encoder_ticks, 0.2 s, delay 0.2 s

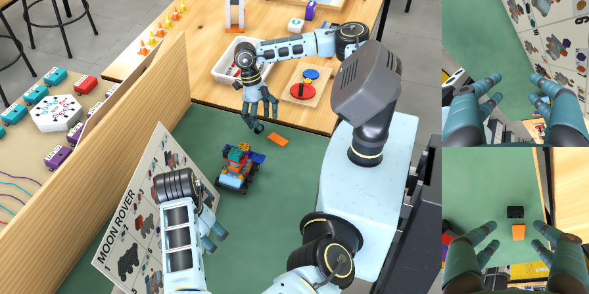R joints 101 74 -110 99 -74 95 -45, 386 -366 960, -33 13 -94, -37 -93 0, 56, tips 18 -37 131, 19 36 131, -19 36 131, -19 -36 131. L joints 123 70 -104 131 -59 86 41, 332 183 1095, -8 -25 -97, 95 -32 0, 43, tips 19 30 131, 19 -29 131, -19 -30 131, -19 30 131. Torso joints 717. Base. Camera 39 718 1973, 29 -64 -71, -92 -39 -3
3198,2891,801,3176,1207,3130,1539,56,18,-37,131,19,36,131,-19,36,131,-19,-36,131,3449,2849,870,3533,1374,3029,2519,43,19,30,131,19,-29,131,-19,-30,131,-19,30,131,717,0,0,2048

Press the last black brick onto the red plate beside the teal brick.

3195,2892,801,3179,1203,3125,1540,57,18,-37,130,19,36,131,-19,36,131,-19,-36,131,3449,2849,870,3534,1375,3029,2519,43,19,30,131,19,-29,131,-19,-29,131,-19,31,131,717,0,0,2048
